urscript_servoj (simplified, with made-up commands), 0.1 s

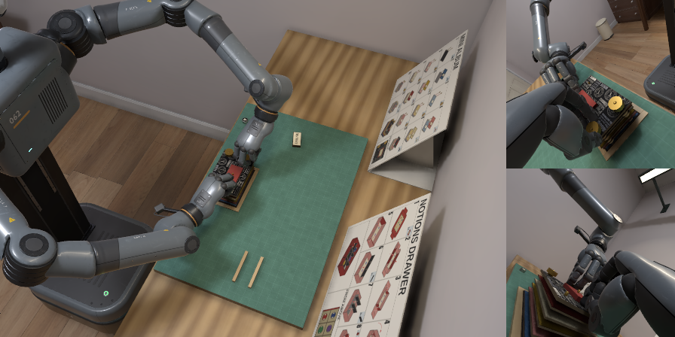R joints 72 41 -93 77 -128 -34 -149, 571 113 90, 27 76 -59, 21 55 81, 0, tips 23 44 80, 23 36 118, 6 44 75, -13 41 66. L joints 79 64 -84 79 136 -70 -85, 587 219 92, 0 0 -100, 24 97 0, 13, tips 18 -33 123, 25 -64 124, 6 -62 124, -14 -43 56. Torso joints 632. Base. Camera 921 -566 1205, -22 55 -81, 93 38 0
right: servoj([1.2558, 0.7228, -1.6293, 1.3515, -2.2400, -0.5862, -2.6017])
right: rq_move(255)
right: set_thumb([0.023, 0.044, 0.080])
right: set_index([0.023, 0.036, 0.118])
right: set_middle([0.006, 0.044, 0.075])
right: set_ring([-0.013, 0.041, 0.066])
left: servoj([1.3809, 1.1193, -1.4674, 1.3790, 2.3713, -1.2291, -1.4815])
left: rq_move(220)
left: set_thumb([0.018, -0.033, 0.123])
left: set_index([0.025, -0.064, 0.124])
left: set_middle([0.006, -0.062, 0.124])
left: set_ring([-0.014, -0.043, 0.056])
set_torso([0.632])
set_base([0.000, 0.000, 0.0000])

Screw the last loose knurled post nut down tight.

right: servoj([1.2500, 0.7078, -1.6238, 1.3404, -2.2379, -0.5825, -2.6097])
right: rq_move(254)
right: set_thumb([0.023, 0.045, 0.080])
right: set_index([0.024, 0.044, 0.122])
left: servoj([1.3797, 1.0925, -1.4583, 1.3426, 2.3651, -1.2895, -1.5306])
left: rq_move(255)
left: set_thumb([0.020, -0.070, 0.104])
left: set_index([0.023, -0.044, 0.116])
left: set_middle([0.006, -0.045, 0.115])
left: set_ring([-0.013, -0.043, 0.056])
set_base([0.000, 0.000, 0.0004])
